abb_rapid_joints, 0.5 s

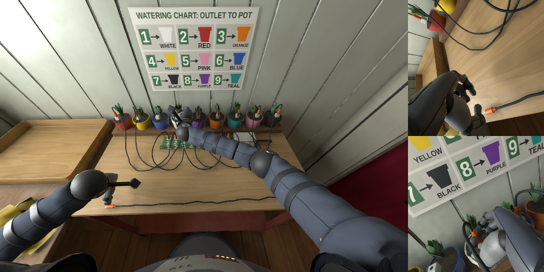R joints 58 -2 -76 66 -15 -56 145, 704 143 134, 60 65 -46, 77 -62 13, 1, tips 21 35 106, 19 57 108, 6 44 63, -10 43 56, -22 42 51. L joints -12 60 -10 142 23 -103 50, 309 359 47, -31 28 -91, -93 -28 23, 10, tips 18 -29 106, 18 -65 108, 7 -43 74, -10 -40 66, -21 -39 59. Torso joints 682. Base. Head 0 48. Camera 127 0 592, 67 0 -74, 0 -100 0
T_ROB_R: MoveAbsJ [58.0,-1.6,-75.7,65.9,-15.1,-56.2,145.4], vmax, fine, tool0;
T_ROB_R: g_MoveTo 0.8;
T_ROB_R: Set_thumb [20.8,35.2,106.1];
T_ROB_R: Set_index [19.2,57.4,107.7];
T_ROB_R: Set_middle [6.3,44.5,63.3];
T_ROB_R: Set_ring [-10.0,43.3,55.7];
T_ROB_R: Set_little [-21.7,42.2,51.0];
T_ROB_L: MoveAbsJ [-12.2,59.6,-10.2,142.1,22.7,-103.2,49.5], vmax, fine, tool0;
T_ROB_L: g_MoveTo 9.8;
T_ROB_L: Set_thumb [17.9,-29.1,106.5];
T_ROB_L: Set_index [17.8,-64.7,108.0];
T_ROB_L: Set_middle [6.5,-43.1,74.5];
T_ROB_L: Set_ring [-10.1,-40.4,66.2];
T_ROB_L: Set_little [-21.3,-39.4,59.2];
Set_torso [682.3];
Set_base [0.0,0.0,0.0];
Set_head [-0.1,48.0];

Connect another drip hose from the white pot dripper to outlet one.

T_ROB_R: MoveAbsJ [57.7,-1.3,-75.5,66.6,-15.3,-56.5,145.3], vmax, fine, tool0;
T_ROB_R: g_MoveTo 8.8;
T_ROB_R: Set_thumb [20.5,29.0,106.4];
T_ROB_R: Set_index [18.6,63.6,107.6];
T_ROB_R: Set_middle [6.3,44.0,64.9];
T_ROB_R: Set_ring [-10.1,42.9,56.6];
T_ROB_R: Set_little [-22.0,42.1,51.5];
T_ROB_L: MoveAbsJ [-12.2,59.6,-10.2,142.2,22.8,-103.3,49.5], vmax, fine, tool0;
T_ROB_L: g_MoveTo 9.9;
T_ROB_L: Set_thumb [17.7,-29.1,106.5];
T_ROB_L: Set_middle [6.5,-43.2,73.8];
T_ROB_L: Set_ring [-10.1,-40.8,65.5];
T_ROB_L: Set_little [-20.9,-39.4,59.1];
